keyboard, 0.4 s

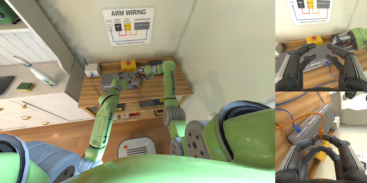R -2 552 514, -78 56 27, -50 -82 26, 4, tips 18 -9 145, 18 11 146, -18 4 145, -18 -5 145. L -88 480 430, 19 33 93, 98 0 -21, 28, tips 18 22 146, 18 -22 147, -18 -22 147, -18 22 147. Base. Camera 727, 0 85 53, 100 0 0

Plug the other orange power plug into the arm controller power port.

R> a51 r12 w4 i8 q3 j8 x4 L> d5 f11 w32
